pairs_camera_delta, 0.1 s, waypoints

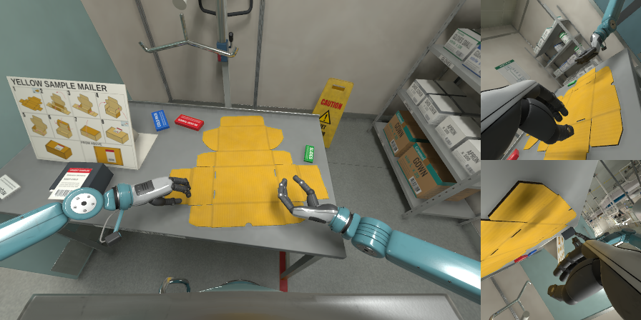R 146 64 545, -31 -81 49, -93 37 2, 18, tips 15 30 124, 21 63 126, 4 64 125. L -170 109 554, 41 37 84, -75 65 8, 18, tips 15 -30 125, 21 -63 125, 4 -63 126. Base. Head 0 52. Camera 1452, 0 -61 -79

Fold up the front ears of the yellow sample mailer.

R: position x=+5 y=+4 z=+10 rotation rx=-27.7 ry=+2.1 rz=+24.6 grip=-1 thumb thumb_x=+0 thumb_y=+0 thumb_z=+0 index index_x=+0 index_y=+0 index_z=+0 middle middle_x=+0 middle_y=+0 middle_z=+1 | L: position x=-3 y=+21 z=+9 rotation rx=+1.1 ry=-1.3 rz=-1.4 grip=-1 thumb thumb_x=+0 thumb_y=+0 thumb_z=+0 index index_x=+0 index_y=+0 index_z=+1 middle middle_x=+0 middle_y=+0 middle_z=+0 | base forward=+0 left=+0 turn_left=+0.0 | head pan=+0.6 tilt=-0.5
